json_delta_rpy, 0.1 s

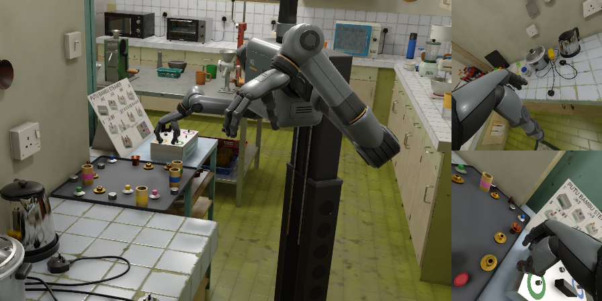R 296 -480 110, 3 -2 -100, 86 -51 4, 35, tips 17 21 124, 26 72 125, 6 72 124, -13 40 66. L 381 472 458, 0 0 -100, -100 0 0, 96, tips 17 13 122, 29 -106 123, 6 -107 125, -18 -107 121. Base. Camera 879 1476 791, -38 -87 -33, -92 38 5

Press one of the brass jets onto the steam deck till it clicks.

{"right": {"position": {"x": 2.4, "y": 13.4, "z": -11.9}, "grip": 0.37}}
